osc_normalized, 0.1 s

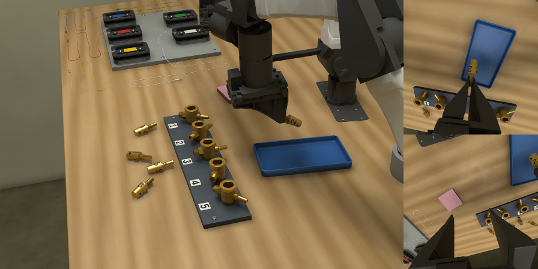R 276 -280 964, 0 1 -100, 3 100 1, 75. L 235 -93 887, -4 -12 -99, -10 99 -12, 7. Camera 406 805 1398, -2 -86 -51, -100 6 -6

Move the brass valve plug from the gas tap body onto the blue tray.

[0.000, 0.000, 0.000, 0.000, 0.000, 0.000, -1.00, -0.052, 0.021, -0.049, 0.010, 0.098, 0.058, 1.00]
